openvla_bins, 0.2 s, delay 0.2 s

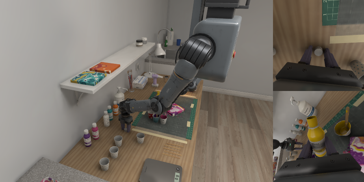R 190 79 1506, -85 42 32, 45 24 86, 42. L -79 285 1342, 0 89 46, 83 26 -49, 42. Base. Camera 888, 0 -89 -46

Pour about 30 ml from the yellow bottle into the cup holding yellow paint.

129 134 130 108 129 127 105 128 113 119 128 128 128 113 128 128 128
